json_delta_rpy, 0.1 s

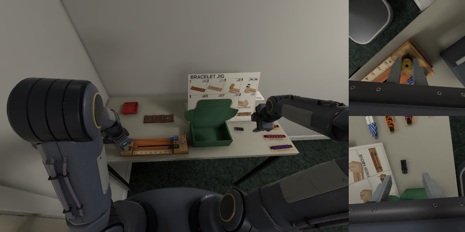R 421 -426 158, 32 -19 -93, -92 17 -36, 59. L 377 232 70, 0 0 -100, 72 70 0, 19. Base. Head -3 50. Camera 49 -5 689, 64 -3 -77, -5 -100 0

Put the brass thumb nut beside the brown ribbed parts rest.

{"left": {"position": {"x": -0.5, "y": 0.0, "z": 0.1}, "rotation": {"roll": -0.2, "pitch": 0.0, "yaw": 12.1}, "grip": 0.00}}
